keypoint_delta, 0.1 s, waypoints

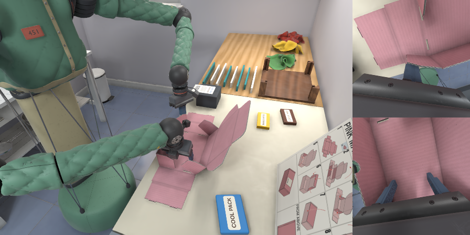R -23 681 633, 12 94 32, 94 0 -35, 80. L -6 659 864, 5 99 -16, -76 -7 -65, 0. Base. Camera 699, -4 61 79, 100 6 0

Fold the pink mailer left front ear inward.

R500505500499501497499502497 L521503483492499502489501504 B500500500
